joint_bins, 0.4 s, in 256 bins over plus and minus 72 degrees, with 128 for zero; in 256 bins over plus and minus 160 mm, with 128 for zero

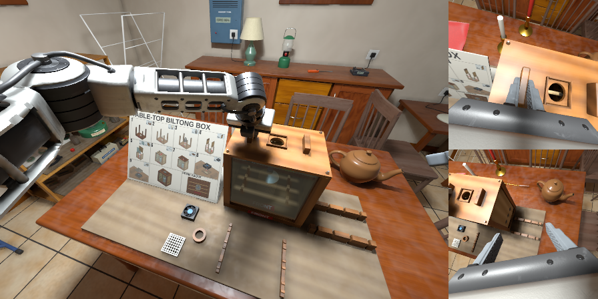R joints 115 105 -89 128 -88 80 15, 359 -399 405, 56 9 -82, 17 -99 0, 90. L joints 96 8 -99 82 -115 66 67, 561 -61 306, 56 -16 -81, -27 -96 0, 15. Torso joints 486. Base. Camera 125 4 608, 76 4 -65, 5 -100 0

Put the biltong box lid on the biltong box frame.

128 128 128 128 128 128 128 208 128 128 128 127 128 128 128 94 128 128 128 128
